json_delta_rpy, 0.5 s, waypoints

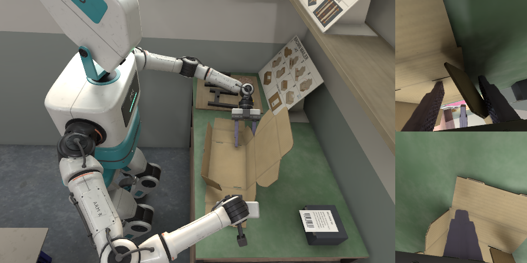R 557 -235 46, 25 43 -87, -97 4 -25, 0. L 600 85 23, 1 -84 -55, 99 -6 12, 62. Base. Camera 372 -629 897, 1 66 -75, 100 6 6

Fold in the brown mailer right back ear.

{"right": {"position": {"x": 56.1, "y": 15.8, "z": -2.1}, "rotation": {"roll": 5.9, "pitch": -6.3, "yaw": 1.0}}, "left": {"position": {"x": -4.6, "y": -0.8, "z": -16.8}, "rotation": {"roll": 1.7, "pitch": -0.8, "yaw": -0.7}}, "base": {"forward": 0.0, "left": 0.2, "turn_left": 0.0}}
